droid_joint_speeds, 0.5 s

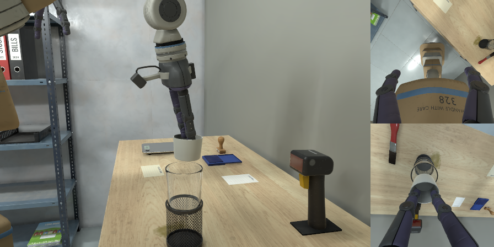R joints 121 -6 103 132 70 5 90, 296 -460 257, 24 -1 -97, 56 82 13, 21, tips 0 -34 157, 0 3 155. L joints 159 -16 -114 74 -65 75 -88, 284 -10 491, 0 0 -100, 0 -100 0, 126, tips 0 75 146, 0 -74 147. Torso joints 674. Camera -177 -787 375, 81 56 -18, 57 -82 -1

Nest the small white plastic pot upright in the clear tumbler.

[-0.21, 0.10, 0.16, 0.02, -0.01, -0.28, -0.08, 0.74, 0.000, 0.000, 0.000, 0.000, 0.000, 0.000, 0.00, 0.00, 0.00, 0.00, 0.00, 0.00, 0.00, 0.00, 0.000, 0.000, 0.000, 0.000, 0.000, 0.000, 0.000]
